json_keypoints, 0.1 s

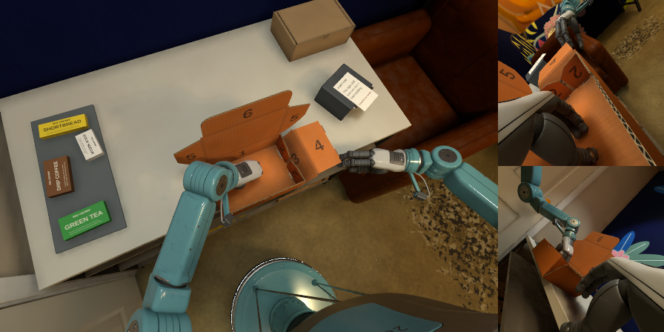R 411 -271 789, 35 55 -76, 41 64 65, 50, tips 15 15 124, 21 79 126, 6 79 125. L 496 8 769, 8 4 -100, -14 99 3, 26, tips 15 -26 124, 20 -67 125, 4 -67 125. Base. Camera 345 124 1454, 25 -20 -95, -43 -90 8
{"right": {"points": [368.5, -336.8, 880.5, 396.6, -293.4, 766.8, 425.0, -248.9, 812.0], "thumb": [14.8, 14.7, 124.2], "index": [21.4, 79.2, 125.8], "middle": [5.8, 79.3, 125.4]}, "left": {"points": [486.6, 3.9, 888.2, 492.4, 31.0, 769.2, 498.7, -14.2, 768.0], "thumb": [15.3, -26.5, 124.1], "index": [19.8, -66.8, 125.3], "middle": [4.0, -67.4, 124.9]}, "base": [0.0, 0.0, 0.000]}

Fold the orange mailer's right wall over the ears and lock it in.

{"right": {"points": [392.4, -315.9, 913.5, 409.8, -282.6, 793.9, 437.6, -229.5, 834.7], "thumb": [14.9, 14.9, 124.0], "index": [21.4, 79.4, 125.8], "middle": [6.0, 85.8, 125.9]}, "left": {"points": [484.0, 1.7, 873.2, 487.8, 37.5, 755.1, 495.5, -19.8, 752.2], "thumb": [14.9, -26.9, 124.1], "index": [21.4, -90.4, 127.1], "middle": [3.7, -67.9, 125.0]}, "base": [0.1, 0.0, 0.000]}
